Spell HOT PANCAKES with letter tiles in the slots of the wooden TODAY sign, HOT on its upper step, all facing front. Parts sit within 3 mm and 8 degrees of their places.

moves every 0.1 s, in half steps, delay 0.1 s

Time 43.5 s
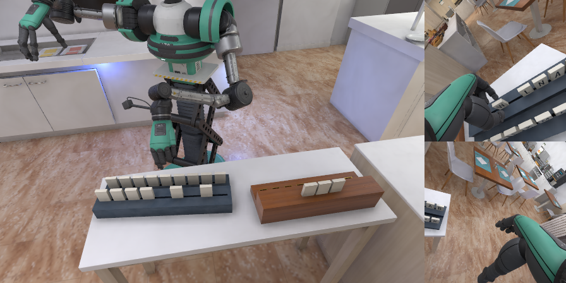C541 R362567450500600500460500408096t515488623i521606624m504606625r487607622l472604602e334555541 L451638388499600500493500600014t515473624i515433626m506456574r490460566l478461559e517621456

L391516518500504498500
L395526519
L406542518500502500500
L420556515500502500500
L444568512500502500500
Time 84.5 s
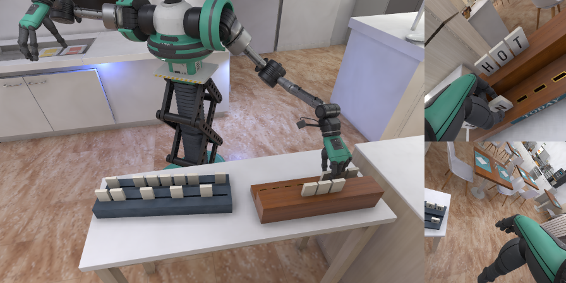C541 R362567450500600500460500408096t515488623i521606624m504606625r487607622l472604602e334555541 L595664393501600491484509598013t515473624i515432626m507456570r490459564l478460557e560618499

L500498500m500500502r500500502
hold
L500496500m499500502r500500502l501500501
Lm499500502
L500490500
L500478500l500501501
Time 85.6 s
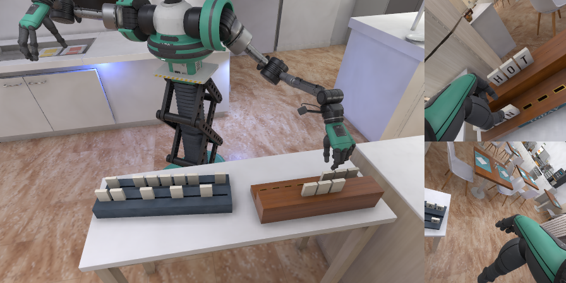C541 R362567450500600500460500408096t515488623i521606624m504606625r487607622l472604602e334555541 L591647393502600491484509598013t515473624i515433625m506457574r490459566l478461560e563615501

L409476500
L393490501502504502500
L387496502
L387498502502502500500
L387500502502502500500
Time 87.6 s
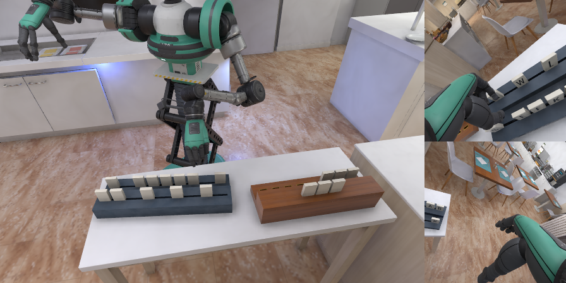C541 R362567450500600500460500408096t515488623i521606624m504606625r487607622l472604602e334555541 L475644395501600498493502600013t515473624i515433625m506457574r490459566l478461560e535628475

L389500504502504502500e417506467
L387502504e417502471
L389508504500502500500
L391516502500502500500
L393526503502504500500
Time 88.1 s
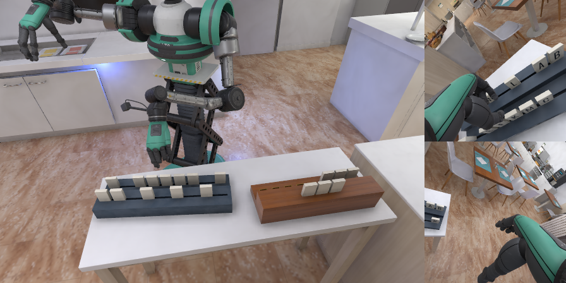C541 R362567450500600500460500408096t515488623i521606624m504606625r487607622l472604602e334555541 L442646396500600499495501600013t515473624i515433625m506457574r490459566l478461560e508629465

L407540504e446482482
L429554502e470482483
L456556499e489488487
L480546502e501494492
L496528500
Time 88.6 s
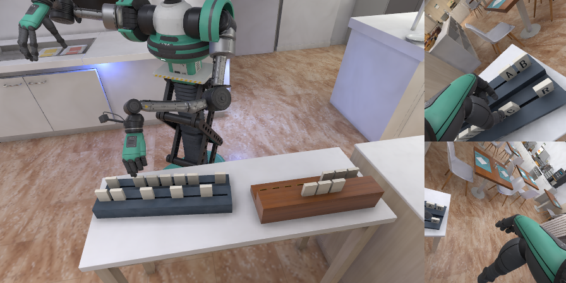C541 R362567450500600500460500408096t515488623i521606624m504606625r487607622l472604602e334555541 L425657396501600500497500600013t515473624i515433625m506457574r490459566l479461560e498625461

hold
hold
hold
hold
L504522500t500495500i500504500
L504540500
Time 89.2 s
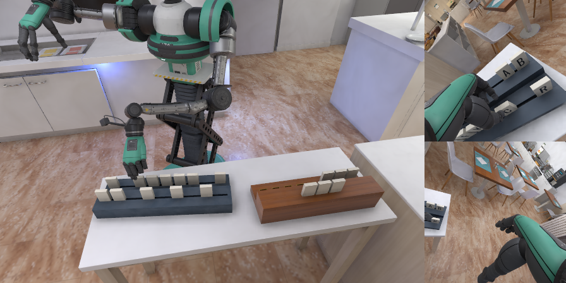C541 R362567450500600500460500408096t515488623i521606624m504606625r487607622l472604602e334555541 L425660396500600500496500600013t515473624i515433625m506457574r490459566l478461560e499626461

L504538500t500495500i500504500
L500524500t500495500i500504500
L500514500t500495500i500504500
Lt500495500i500504500
Lt500495500i500505500
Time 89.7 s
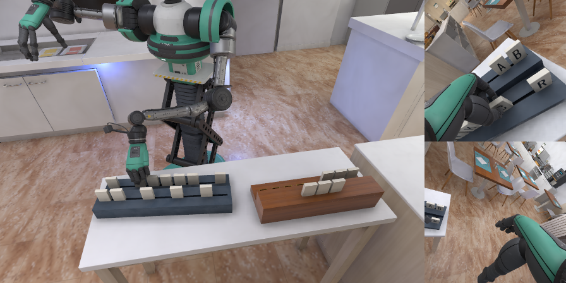C541 R362567450500600500460500408096t515488623i521606624m504606625r487607622l472604602e334555541 L426668396500600500496500600003t515465625i515439625m506457574r490459566l478461560e499627463

L500496500t500498499i500502499
L500484500t501494498i501506498m500500499r500500498l500500499
L500466500t501490496i502510496m500500497r500500497l501500497
L500438500t501488496
L502416500i502511496m500500497r500500497l501499497
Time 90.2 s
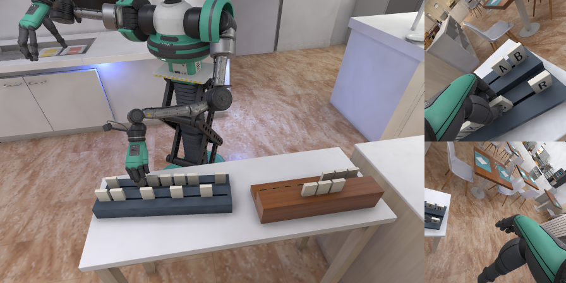C541 R362567450500600500460500408096t515488623i521606624m504606625r487607622l472604602e334555541 L426663396500600500496500600000t515463624i516441625m506456572r490459564l479461558e499626461

L512402499m500500497r500500497l501499497
L526400499500498500500m500500497e513480475
L553414498i501510497m500500497r500500497l500500498
L579436496500498500500
L599462495500498500500m500500497r500500497l500500498
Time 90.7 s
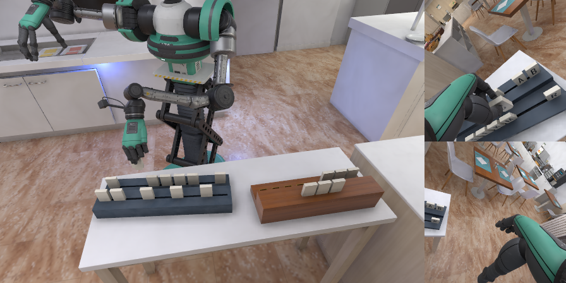C541 R362567450500600500460500408096t515488623i521606624m504606625r487607622l472604602e334555541 L432640396500600499496500600000t515463624i516441625m506456569r490459561l479460554e502622457

L609484496500496500500
L613496496
L613500496500498500500t502489496m500500497r499499498l500499499
L613500496500496500500e596492528
L613500496
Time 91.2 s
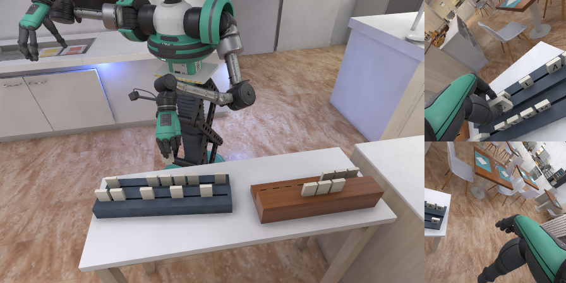C541 R362567450500600500460500408096t515488623i521606624m504606625r487607622l472604602e334555541 L460635395499600499494501600000t515463624i516441625m506456565r490459558l479460552e525624462

L613500494498498498500m500499499r500499499l500499499
L613500494498498498500
L613500496500496500500
L613500496500496500500
L613500496
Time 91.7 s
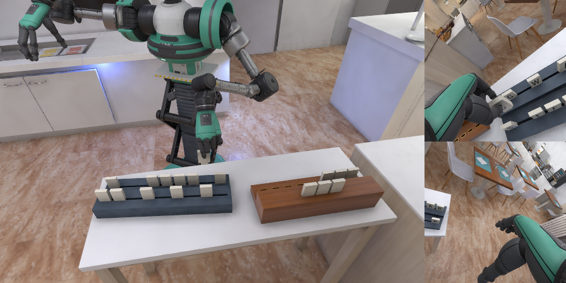C541 R362567450500600500460500408096t515488623i521606624m504606625r487607622l472604602e334555541 L491635394499600498491502600000t515463624i516441625m506455563r490458556l478458551e548619473

L613502496500496500500
L615500496
L615500496498496498500
L613500496
L613500496498496498500
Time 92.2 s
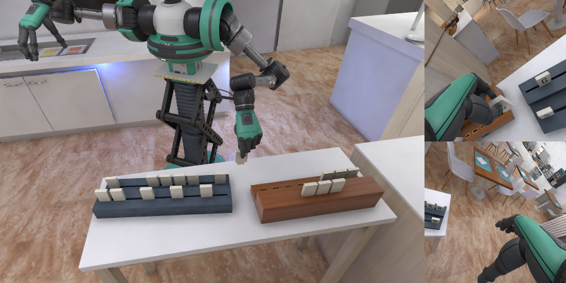C541 R362567450500600500460500408096t515488623i521606624m504606625r487607622l472604602e334555541 L521635393499600497489503599000t515463624i516441625m506455563r490458556l478458551e561615488

L613500496
L613502498
L613504498500496500500
L613508496498496500500
L611518496
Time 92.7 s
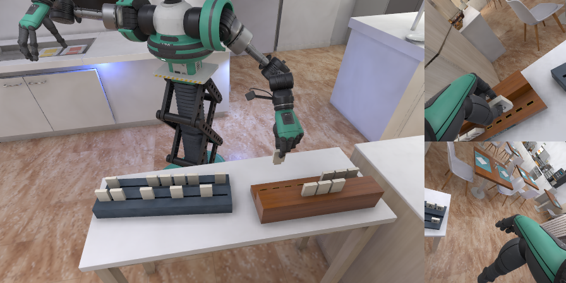C541 R362567450500600500460500408096t515488623i521606624m504606625r487607622l472604602e334555541 L552635392499600496486504599000t515463624i516441625m506455563r490458556l478458551e563615498

L607528497498496498500
L595542498
L581558499
L559570498
L536572500
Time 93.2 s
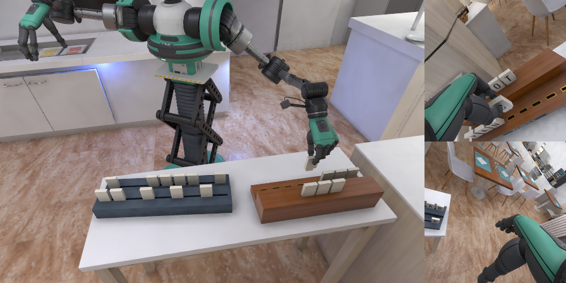C541 R362567450500600500460500408096t515488623i521606624m504606625r487607622l472604602e334555541 L580647391499600495484505599000t515463624i516441625m506455563r490458556l478458551e563615499

L518558500
L506538501
L500518500
L498506500
hold
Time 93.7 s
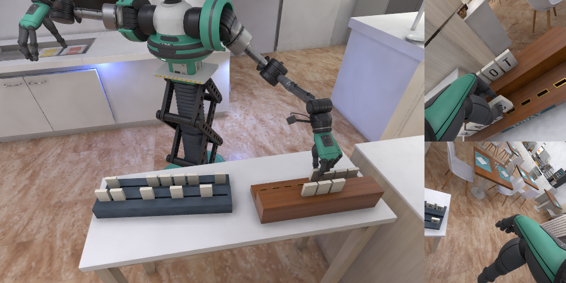C541 R362567450500600500460500408096t515488623i521606624m504606625r487607622l472604602e334555541 L584658391500600495484505599000t515463624i516441625m506455563r490458556l478458551e562617499

L500498500500498500500
hold
hold
hold
L500502502498502500500
L499504506
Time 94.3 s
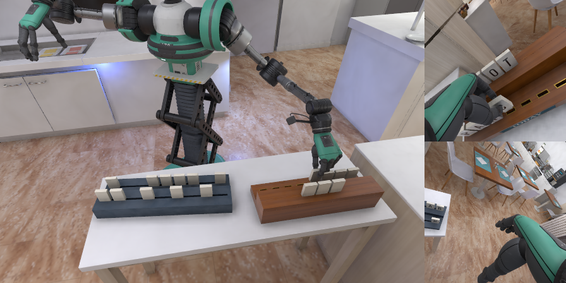C541 R362567450500600500460500408096t515488623i521606624m504606625r487607622l472604602e334555541 L584658391500600494483506598000t515463624i516441625m506455563r490458556l478458551e561617500

L499506506496502498500
L499506506496502498500
L500508504498502500500
L500510500
L500510500
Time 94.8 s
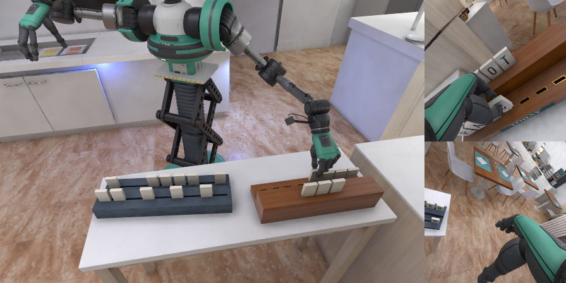C541 R362567450500600500460500408096t515488623i521606624m504606625r487607622l472604602e334555541 L584660392501600492485508599000t515463624i516441625m506455563r490458556l478458551e561618501

L500510500
L500510500t501490497i502511496r500499499
L500510500
L500510502
L498510502
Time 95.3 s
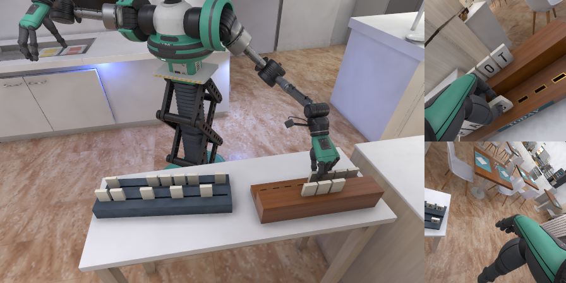C541 R362567450500600500460500408096t515488623i521606624m504606625r487607622l472604602e334555541 L584663392501600492485508599000t515463624i516441625m506455563r490457556l478458551e560619501

L498506500
L500502500
hold
hold
L500500500t501494498i501505498
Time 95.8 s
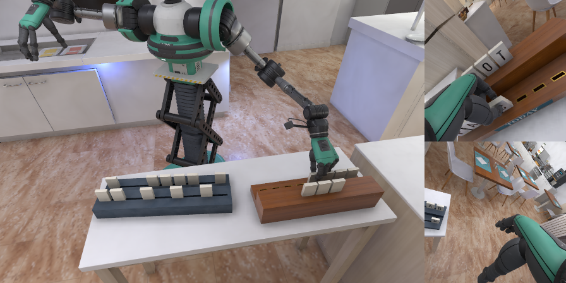C541 R362567450500600500460500408096t515488623i521606624m504606625r487607622l472604602e334555541 L584664392501600492485508599000t515464624i516442625m506455563r490457556l478458551e560619501

Lt499500500i500501500
L500502500t500501500i500499500
Lt500502500i500499500
Lt500502500i500498500
L500500500t500503500i499497500
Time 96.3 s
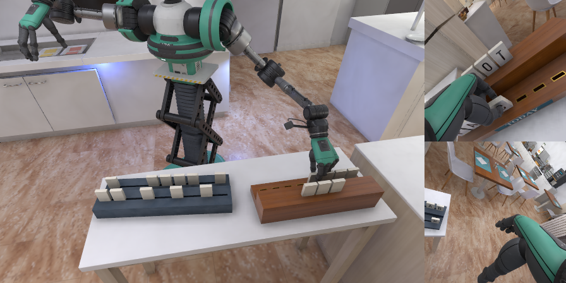C541 R362567450500600500460500408096t515488623i521606624m504606625r487607622l472604602e334555541 L584665392501600492485508599003t515465624i516440625m506455563r490457556l478458551e560619501

Lt500507500i499493500m500502503r500501504l500501503
Li499495500m500502505
Lt500505500m500501508r500502507l501502506
Lr500501504
Lm500500504l500500503
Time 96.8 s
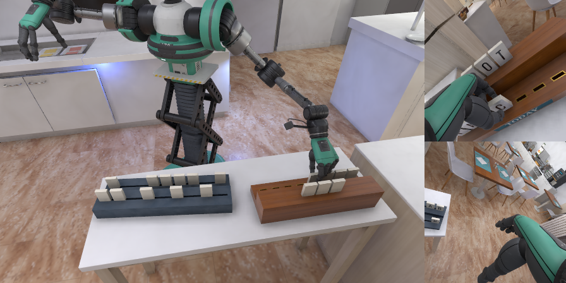C541 R362567450500600500460500408096t515488623i521606624m504606625r487607622l472604602e334555541 L584665392501600492485508599012t515472624i515433625m506457568r490459560l478460554e560619501

L500498500m500500502r500500502l500500502
Lm500500502r500500502l500500502
L500498500m500500502r500500502l501501502
L500490500r500500502
L500476500m500499502
L500454500
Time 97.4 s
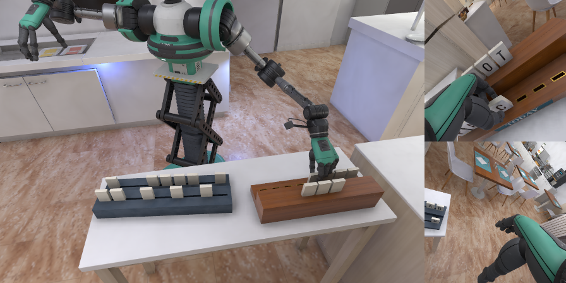C541 R362567450500600500460500408096t515488623i521606624m504606625r487607622l472604602e334555541 L584664392501600492485508599013t515473624i515433625m506457573r490459565l479461559e560619501

L498428500
L486410498
L464408496500502500500e519478496
L438424493
L413448491502502500500
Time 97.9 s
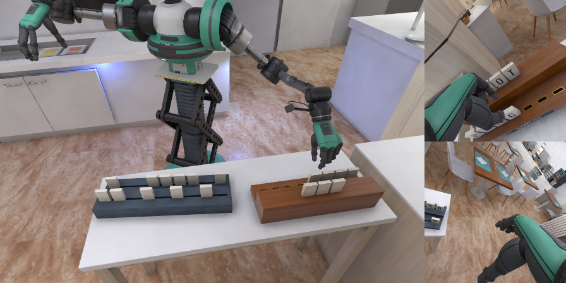C541 R362567450500600500460500408096t515488623i521606624m504606625r487607622l472604602e334555541 L578643391501600492486508599013t515473624i515433625m506456574r490459566l479461559e564614501

L397472489
L391488488502502500500
L389496488502504502500
L386498490502504502500e497498472
L386500490e496494465
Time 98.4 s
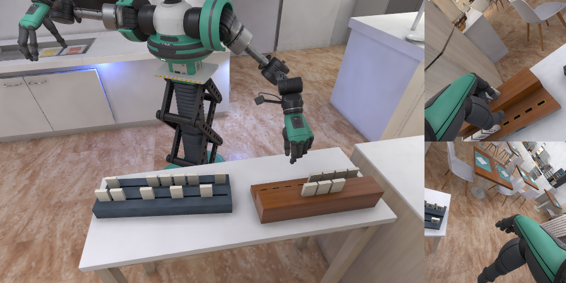C541 R362567450500600500460500408096t515488623i521606624m504606625r487607622l472604602e334555541 L553638389501600493488507599013t515473624i515433625m506456574r490459566l479461559e563615497

L386500490502502500500
L387498488
L386498490502504502500
L386498490
L388498490502504500500
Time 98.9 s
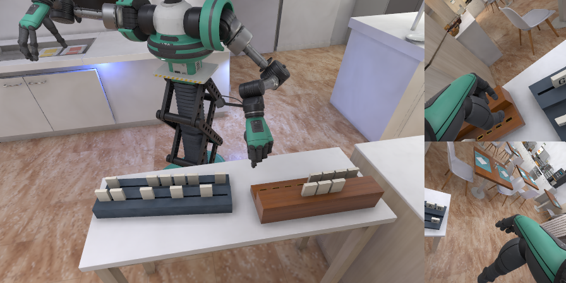C541 R362567450500600500460500408096t515488623i521606624m504606625r487607622l472604602e334555541 L523638386501600495490505599013t515473624i515433625m506456574r490459566l479461559e560614485

L388498490
L386500490
L384500490502502502500
L384498490502504502500
L386498490
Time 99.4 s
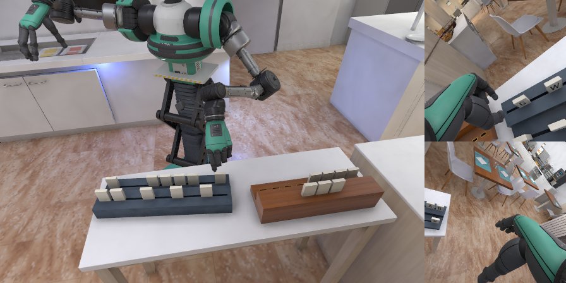C541 R362567450500600500460500408096t515488623i521606624m504606625r487607622l472604602e334555541 L492638383500600497491503600013t515473624i515433625m506456574r490459566l479461559e545618468

L388500490500502500500
L388498492500504500500
L386498492
L386500492500502500500
L388500490502502500500e413486468
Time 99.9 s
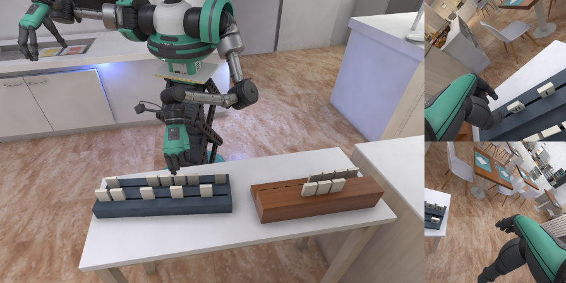C541 R362567450500600500460500408096t515488623i521606624m504606625r487607622l472604602e334555541 L459638380500600498494502600013t515473624i515433625m506456574r490459566l479461559e517620455

L388502490
L388506490500502502500
L390512490500504502500
L392524490
L404538494500502500500
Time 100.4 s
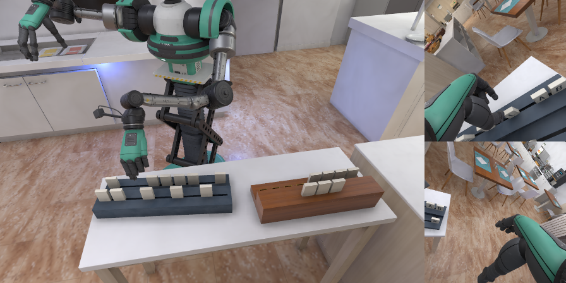C541 R362567450500600500460500408096t515488623i521606624m504606625r487607622l472604602e334555541 L432639377500600500496500600013t515473624i515433625m506456574r490459566l479461559e497615451

L424552496
L452554495
L478544498
L496528500
L502514500
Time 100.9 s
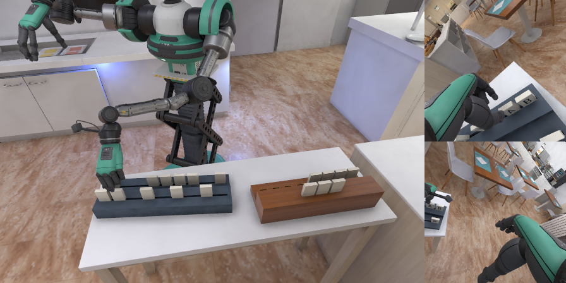C541 R362567450500600500460500408096t515488623i521606624m504606625r487607622l472604602e334555541 L414652376501600500496500600013t515473624i515433625m506456574r490459566l479461559e481611452

hold
hold
hold
L498522502t500495500i500504500
L498540502
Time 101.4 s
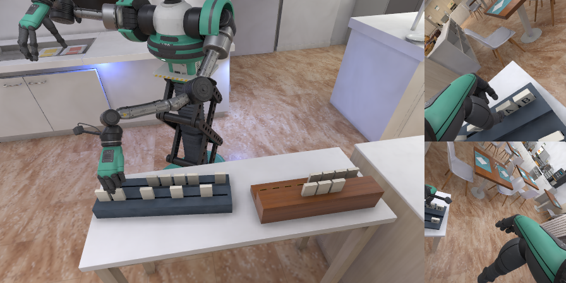C541 R362567450500600500460500408096t515488623i521606624m504606625r487607622l472604602e334555541 L414653376500600500496500600013t515473624i515433625m506456574r490459566l479461559e481611452

L498540502t500495500i500505500
L500526500500502502500t500496500i500505500
Lt500496500i500505500
Lt500496500i501505500
Lt500496500i501505500
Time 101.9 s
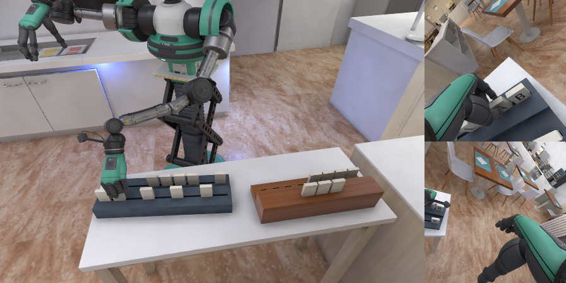C541 R362567450500600500460500408096t515488623i521606624m504606625r487607622l472604602e334555541 L413661376500600500497500600003t515466624i516440626m506456575r490459566l479461559e481612454

L500498500t500498499i500502499
L500484500t501494498i501506498m500500498r500500499l500500499
L500466500t501489496i501510496m500500497r500500497l500500497
L500438500i502511496l501500497
L502416500500498500500t501489496i502511496m500500497r500500497e506480483
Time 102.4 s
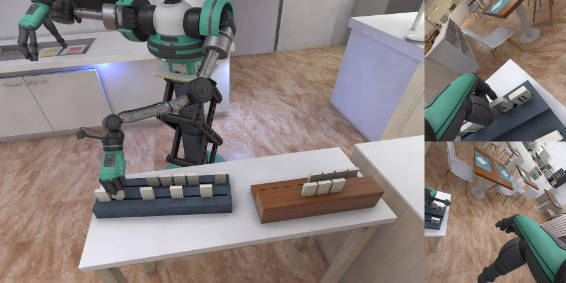C541 R362567450500600500460500408096t515488623i521606624m504606625r487607622l472604602e334555541 L414656376500600500497500600000t515464624i516442625m507456572r490459564l479461558e481612453

L508404501m500500497r500500497l501499497
L522406502m500500497
L550420503500498500500t501489497m500500497r500500497
L578440506m500500497r500500497l500500498e564508483
L600464507500496500500e586518489
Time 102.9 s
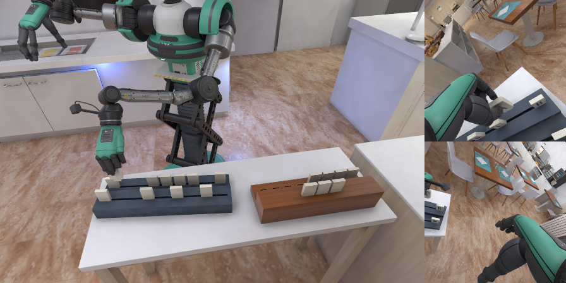C541 R362567450500600500460500408096t515488623i521606624m504606625r487607622l472604602e334555541 L421633376499600499496501600000t515464624i516442625m507456568r490459560l479460554e486609449

L612480508m500500497r499499498l500499498e591524500
L616496510e593526510
L616502510500498498500e595524516
L614506508500496498500m500499497r500499499l500499499e592520522
L616508508e594514526
